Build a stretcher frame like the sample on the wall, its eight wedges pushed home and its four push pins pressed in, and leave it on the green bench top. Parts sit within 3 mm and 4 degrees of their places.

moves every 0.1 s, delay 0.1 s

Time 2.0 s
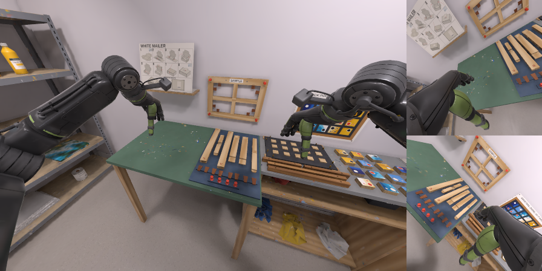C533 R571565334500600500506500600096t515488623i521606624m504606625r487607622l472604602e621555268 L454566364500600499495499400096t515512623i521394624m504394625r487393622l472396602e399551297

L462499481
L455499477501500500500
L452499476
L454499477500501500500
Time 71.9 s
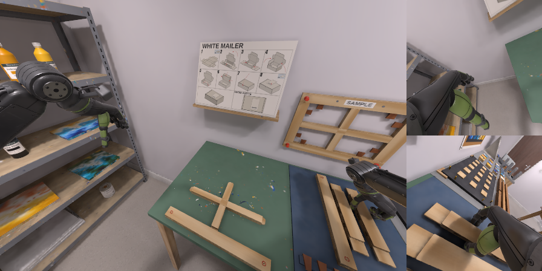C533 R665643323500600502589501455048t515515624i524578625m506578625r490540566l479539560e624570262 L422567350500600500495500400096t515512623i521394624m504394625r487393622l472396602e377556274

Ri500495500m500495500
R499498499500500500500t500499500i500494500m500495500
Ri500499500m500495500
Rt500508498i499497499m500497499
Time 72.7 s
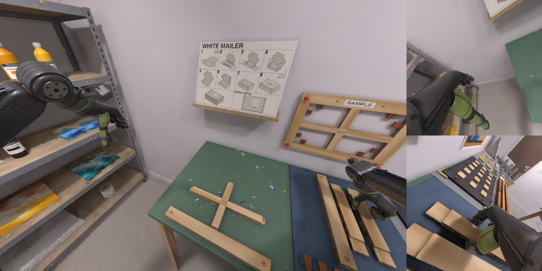C533 R665643322500600501589500455035t515522624i524572625m507573625r490540563l479539557e624570262 L422567350500600500495500400096t515512623i521394624m504394625r487393622l472396602e377556274

R499479499l501501498
R499472499r500500497l500500498
R497470500500498500500r500500497l500500498
R488471501500494500500
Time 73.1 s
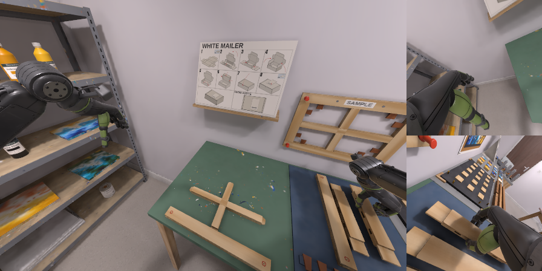C533 R665636322500600501589500455035t515522624i524572625m506572625r490540560l479540555e625568260 L422567349500600500495500400096t515512623i521394624m504394625r487393622l472396602e376556274

R477474502500490500500r500501498l500501498
R464482504500485500500
R455491506500480500500
R451496506499478500500r499501499l500501499e503496494
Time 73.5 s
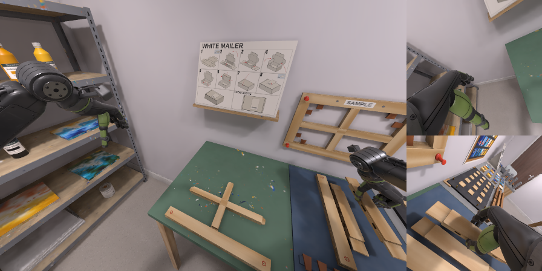C533 R655626324500600501595500469035t515522624i524572625m506572625r490541558l479541552e627564255 L422567350500600500495500400096t515512623i521394624m504394625r487393622l472396602e376556274

R449498507499477500500e501496498
R448498507500476501500
R448499507500476501500r500501499l500500499
R448499506500477501500
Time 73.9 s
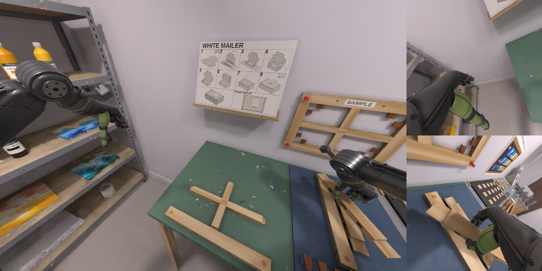C533 R634624327500600501600500503035t515522624i524572625m506572625r490542557l478542552e628563253 L422567350500600500495500400096t515512623i521394624m504394625r487393622l472396602e377556275

R448499507500477501500
R449499507500476500500e496499511
R449499506500476500500e494498514
R448498506500477501500e493498516
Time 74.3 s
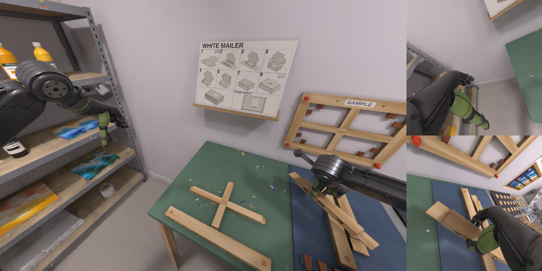C533 R611625331500600501592499538034t515522624i524572625m506572625r490542556l478542551e627563256 L422567350500600500495500400096t515512623i521394624m504394625r487393622l472396602e377556275

R448499506499477501500
R449499507500477500500
R449499507500477500500
R450499506500477501500
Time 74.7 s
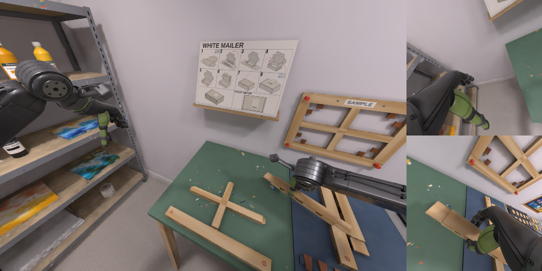C533 R589624334500600500573500568034t515522624i524572625m506572625r490542556l478542551e624563264 L422567350500600500495500400096t515512623i521394624m504394625r487393622l472396602e377556275

R449499506500476501500e487499521
R449499507500476500500e485498523
R449498507500477500500e483498524
R449499506500477501500
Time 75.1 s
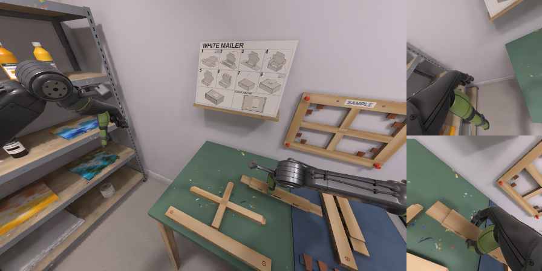C533 R567625338501600500545500589034t515522624i524572625m506572625r490542556l478542551e618563273 L422567350500600500495500400096t515512623i521394624m504394625r487393622l472396602e377556275

R449499506500477501500
R449499506500477500500
R450498507501476500500e476499523
R450498507501476501500e476499521
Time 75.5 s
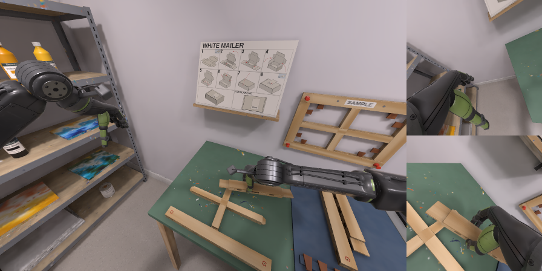C533 R544625341501600500511500599034t515522624i524572625m506572625r490542556l478542551e609564283 L422567349500600500495500400096t515512623i521394624m504394625r487393622l472396602e377556274

R449498506500477501500e474501521
R450499506500477501500e473500520
R450499506501477500500e470498520
R450498506501477500500
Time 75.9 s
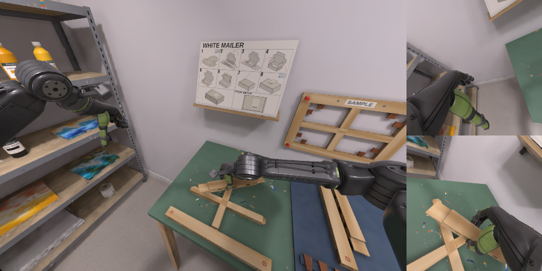C533 R522625344501600500475500597034t515522624i524572625m506572625r490542556l478542551e598563293 L422567349500600500495500400096t515512623i521394624m504394625r487393622l472396602e377556274

R450498506500477501500
R451498507500477501500
R452499506501477501500e464501514
R453499506501478501500e463502512
